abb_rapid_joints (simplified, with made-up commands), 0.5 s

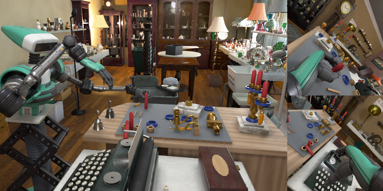R joints 94 75 -47 110 83 -97 31, 452 -343 328, 0 0 -100, 100 0 0, 96, tips 15 -12 123, 21 106 124, 4 106 125, -13 107 122, -28 104 102. L joints 51 27 -31 59 119 -39 9, 697 122 113, 10 -99 -8, -99 -10 4, 17, tips 15 -28 125, 25 -60 127, 6 -61 125, -10 -43 56, -22 -42 51. Torso joints 264. Base. Camera 624 -1315 609, 3 95 -32, 100 -4 0
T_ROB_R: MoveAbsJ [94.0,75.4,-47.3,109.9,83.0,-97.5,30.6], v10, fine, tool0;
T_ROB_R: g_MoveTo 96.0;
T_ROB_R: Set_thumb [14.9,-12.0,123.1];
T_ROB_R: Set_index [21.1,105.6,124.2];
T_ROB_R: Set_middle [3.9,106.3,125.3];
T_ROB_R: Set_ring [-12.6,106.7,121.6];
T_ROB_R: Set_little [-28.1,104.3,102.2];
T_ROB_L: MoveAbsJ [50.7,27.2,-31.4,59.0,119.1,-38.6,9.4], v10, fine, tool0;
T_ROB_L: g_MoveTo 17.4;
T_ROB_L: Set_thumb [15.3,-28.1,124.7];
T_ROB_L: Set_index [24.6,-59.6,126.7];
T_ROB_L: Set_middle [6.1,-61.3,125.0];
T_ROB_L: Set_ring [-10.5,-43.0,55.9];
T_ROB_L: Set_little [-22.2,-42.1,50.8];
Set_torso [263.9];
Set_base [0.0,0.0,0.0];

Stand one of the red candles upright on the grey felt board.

T_ROB_L: MoveAbsJ [50.4,27.1,-31.4,58.9,118.9,-38.4,9.1], v10, fine, tool0;
T_ROB_L: g_MoveTo 2.4;
T_ROB_L: Set_thumb [18.6,-45.2,119.7];
T_ROB_L: Set_index [21.8,-46.8,122.1];
T_ROB_L: Set_middle [6.3,-55.8,122.3];
T_ROB_L: Set_ring [-10.7,-43.3,55.8];
T_ROB_L: Set_little [-21.9,-42.1,50.7];
Set_base [0.1,-0.1,0.0];
